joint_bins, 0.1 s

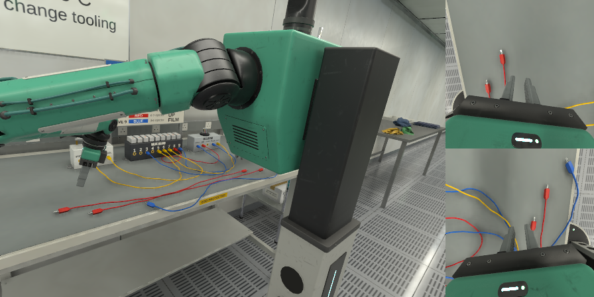R joints 77 51 -106 124 -121 92 -25, 446 -275 73, 8 -33 -94, -97 -24 0, 22. L joints 50 68 -71 118 53 -90 124, 477 411 75, 9 30 -95, 96 -28 0, 22. Torso joints 736. Base. Camera -346 573 457, 70 -65 -29, -65 -75 11

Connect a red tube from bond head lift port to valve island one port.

123 128 129 128 130 130 144 51 123 133 129 126 130 130 141 51 128 128 128 128
